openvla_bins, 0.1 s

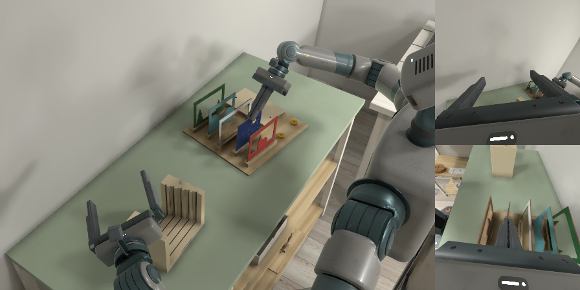R 121 -102 1658, -49 86 13, -74 -49 46, 2. L -222 106 1051, -30 -59 75, 87 -49 -3, 128. Base. Camera 1223, 4 -72 -70

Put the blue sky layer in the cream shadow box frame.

128 125 125 128 128 128 0 128 128 128 128 128 128 255 128 128 128
